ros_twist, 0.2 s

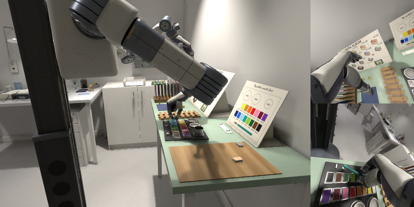R 410 55 74, 0 1 -100, -70 72 1, 0, tips 15 36 124, 16 56 125, 7 45 63, -10 43 56, -22 41 51. L 569 258 348, 0 0 -100, -100 0 0, 96, tips 15 12 123, 21 -106 124, 4 -106 125, -13 -107 122, -28 -104 102. Base. Camera 36 -726 398, 32 91 -28, 94 -34 -3

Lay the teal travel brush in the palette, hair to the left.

right_twist: {linear: {x: -0.101, y: 0.029, z: -0.041}, angular: {x: 0.00, y: -0.02, z: 1.11}}
right_gripper: {position: 0.000}
right_thumb: {thumb_x: 0.000, thumb_y: 0.000, thumb_z: 0.000}
right_index: {index_x: 0.000, index_y: 0.000, index_z: 0.000}
right_middle: {middle_x: 0.000, middle_y: 0.000, middle_z: 0.000}
right_ring: {ring_x: 0.000, ring_y: 0.000, ring_z: 0.000}
right_little: {little_x: 0.000, little_y: 0.000, little_z: 0.000}
left_twist: {linear: {x: 0.000, y: 0.000, z: 0.000}, angular: {x: 0.00, y: 0.00, z: 0.00}}
left_gripper: {position: 0.096}
left_thumb: {thumb_x: 0.000, thumb_y: 0.000, thumb_z: 0.000}
left_index: {index_x: 0.000, index_y: 0.000, index_z: 0.000}
left_middle: {middle_x: 0.000, middle_y: 0.000, middle_z: 0.000}
left_ring: {ring_x: 0.000, ring_y: 0.000, ring_z: 0.000}
left_little: {little_x: 0.000, little_y: 0.000, little_z: 0.000}
cmd_vel: {linear: {x: 0.000, y: 0.000}, angular: {z: 0.00}}
